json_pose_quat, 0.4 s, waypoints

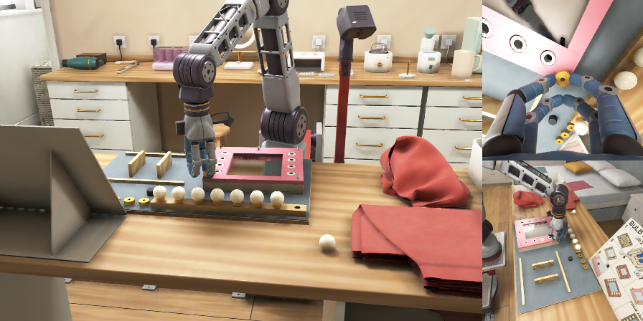R 759 -180 867, 0 0 -100, 87 49 0, 18, tips 19 -16 146, 18 17 146, -18 6 142, -18 -6 143. Base. Camera 1786 86 1314, -92 -15 -37, -15 99 -2
{"arm": {"position": [0.759, -0.180, 0.867], "rotation": [0.002, -0.507, -0.862, 0.000], "gripper": 0.018, "thumb": [0.019, -0.016, 0.146], "index": [0.018, 0.017, 0.146], "middle": [-0.018, 0.006, 0.142], "ring": [-0.018, -0.006, 0.143]}, "base": [0.000, 0.000, 0.000]}

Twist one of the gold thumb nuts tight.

{"arm": {"position": [0.742, -0.182, 0.868], "rotation": [-0.001, -0.844, -0.537, 0.003], "gripper": 0.003, "thumb": [0.019, -0.003, 0.142], "index": [0.018, -0.002, 0.139], "middle": [-0.018, 0.001, 0.140], "ring": [-0.018, -0.001, 0.141]}, "base": [0.000, -0.001, 0.000]}
